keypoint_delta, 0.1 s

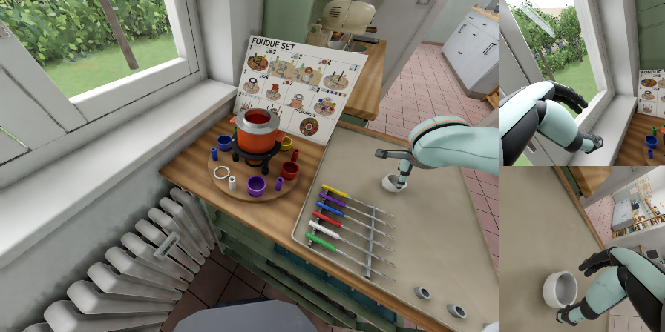R 439 364 283, 20 97 -16, 62 0 78, 64, tips 12 1 104, 18 78 106, 3 77 106. L -254 -61 172, 38 84 40, 42 23 -88, 45, tips 12 -10 104, 20 -67 105, 6 -68 105. Base. Head -6 36. Camera 425, 2 76 65, 100 -3 0

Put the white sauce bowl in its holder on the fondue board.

R499514499503502506498501499t501503500i500499500m500497500 L500500500502501496498499504t500500500i500500500
